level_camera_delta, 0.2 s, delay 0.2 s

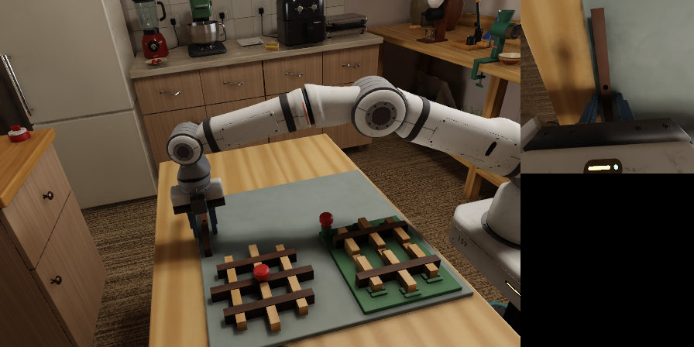R -174 523 649, 0 100 0, 98 0 20, 32. Base. Camera 554, -4 51 86, 100 9 0

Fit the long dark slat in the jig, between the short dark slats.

R500500500500500500468 B500500500
